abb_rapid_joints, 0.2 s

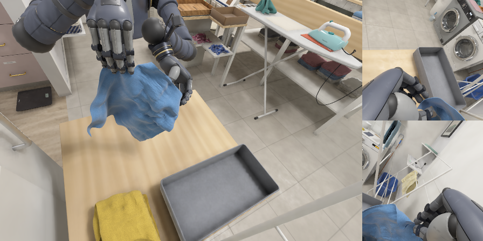R joints 87 15 -51 83 22 -97 50, 694 -104 1172, 40 -8 -91, 90 -18 41, 0, tips 16 35 123, 22 48 125, 4 44 124, -12 47 122, -27 49 110. L joints 63 5 -46 88 5 -100 150, 699 30 1039, 79 -44 -43, -22 -86 46, 16, tips 15 -30 124, 21 -61 125, 4 -61 125, -12 -59 122, -28 -63 109. Torso joints 626. Base. Camera 1010 -160 1389, -52 36 -77, 44 89 12
T_ROB_R: MoveAbsJ [86.7,15.2,-50.5,83.3,22.3,-97.1,50.5], vmax, fine, tool0;
T_ROB_R: g_MoveTo 0.0;
T_ROB_R: Set_thumb [16.3,35.0,123.1];
T_ROB_R: Set_index [21.6,47.8,124.9];
T_ROB_R: Set_middle [4.0,44.2,123.9];
T_ROB_R: Set_ring [-12.4,47.1,121.9];
T_ROB_R: Set_little [-27.2,49.2,109.5];
T_ROB_L: MoveAbsJ [63.1,5.0,-45.8,88.0,5.3,-100.0,150.4], vmax, fine, tool0;
T_ROB_L: g_MoveTo 16.4;
T_ROB_L: Set_thumb [15.3,-29.5,124.2];
T_ROB_L: Set_index [21.1,-61.3,125.3];
T_ROB_L: Set_middle [4.1,-60.6,125.2];
T_ROB_L: Set_ring [-12.3,-59.3,122.0];
T_ROB_L: Set_little [-28.0,-62.8,109.1];
Set_torso [626.4];
Set_base [0.0,0.0,0.0];

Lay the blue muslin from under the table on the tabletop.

T_ROB_R: Set_thumb [20.3,70.5,104.4];
T_ROB_R: Set_index [17.5,25.7,113.2];
T_ROB_R: Set_middle [5.4,35.3,118.5];
T_ROB_R: Set_little [-27.1,49.2,109.5];
T_ROB_L: g_MoveTo 8.5;
T_ROB_L: Set_thumb [15.3,-33.5,124.2];
T_ROB_L: Set_index [21.0,-56.3,125.3];
T_ROB_L: Set_middle [4.1,-55.6,125.2];
T_ROB_L: Set_ring [-12.3,-53.3,122.0];
T_ROB_L: Set_little [-27.5,-57.8,109.1];
Set_base [0.1,0.0,0.0];
